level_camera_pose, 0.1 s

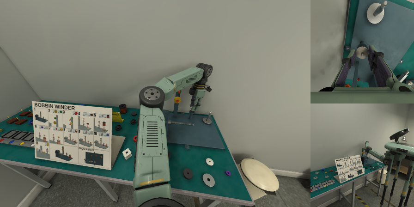R 260 427 561, 0 100 0, 12 0 -99, 34. Base. Camera 555, 0 58 81, 100 0 0
R565607390500600500512500401034 B500500500

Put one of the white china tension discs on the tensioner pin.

R565612390500600500513500401026
